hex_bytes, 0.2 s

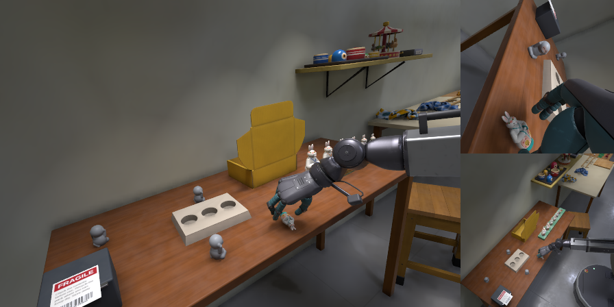R 117 379 552, -17 89 42, -98 -11 -17, 53, tips 15 14 122, 23 81 124, 6 81 123, -9 31 79, -18 32 70. Base. Camera 415, -3 33 94, 99 10 0

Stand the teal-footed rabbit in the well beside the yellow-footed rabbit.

8507ED8977E97EE80A8D88018108008007E38048007A8801800800800800800800800800800
